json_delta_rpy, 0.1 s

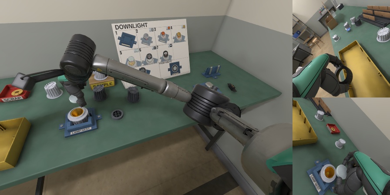R 513 60 966, 2 1 -100, 90 44 2, 23, tips 17 21 106, 17 73 107, 6 45 65, -10 42 57, -22 41 52. L 459 352 1002, 0 0 -100, 4 -100 0, 50, tips 15 -13 124, 24 -78 126, 6 -79 125, -10 -43 56, -22 -42 51. Base. Camera 144 -31 1284, 67 -29 -69, -36 -93 5

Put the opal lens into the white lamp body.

{"right": {"position": {"x": 0.2, "y": 2.2, "z": -9.5}, "grip": 0.08}, "left": {"grip": 0.37}}
